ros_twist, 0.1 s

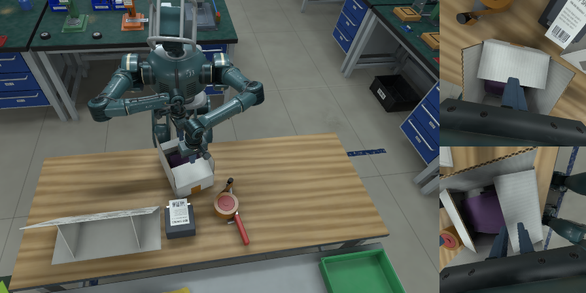R 347 5 179, 16 1 -99, -92 -37 -15, 19. L 495 56 196, -3 -6 -100, 36 -93 4, 0. Base. Camera 1177 61 1167, -61 10 -79, 9 99 5

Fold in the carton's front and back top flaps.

right_twist: {linear: {x: 0.011, y: -0.040, z: 0.021}, angular: {x: 0.08, y: 0.14, z: 0.00}}
right_gripper: {position: 0.059}
left_twist: {linear: {x: -0.003, y: 0.062, z: 0.127}, angular: {x: -0.33, y: -0.17, z: 0.01}}
left_gripper: {position: 0.001}
cmd_vel: {linear: {x: 0.000, y: 0.000}, angular: {z: 0.00}}
